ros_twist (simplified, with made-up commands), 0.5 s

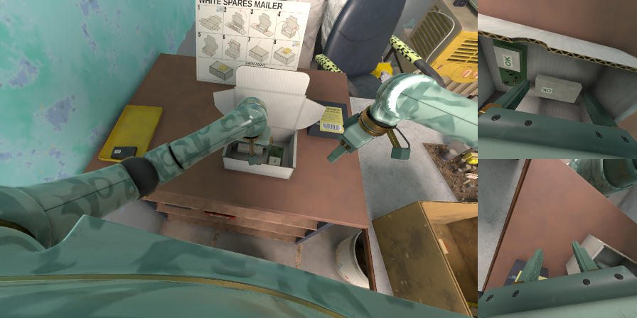R 478 -190 117, -2 14 -99, -72 68 11, 56. L 504 66 30, 27 1 -96, -4 100 0, 103. Base. Head 13 59. Camera 124 16 583, 50 12 -86, 23 -97 0

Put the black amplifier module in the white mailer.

right_twist: {linear: {x: 0.000, y: 0.000, z: 0.000}, angular: {x: 0.00, y: 0.00, z: 0.00}}
right_gripper: {position: 0.056}
left_twist: {linear: {x: -0.006, y: 0.061, z: 0.158}, angular: {x: -0.02, y: 0.05, z: 0.02}}
left_gripper: {position: 0.103}
cmd_vel: {linear: {x: 0.000, y: 0.000}, angular: {z: 0.000}}
head: {pan: 0.00, tilt: 0.00}
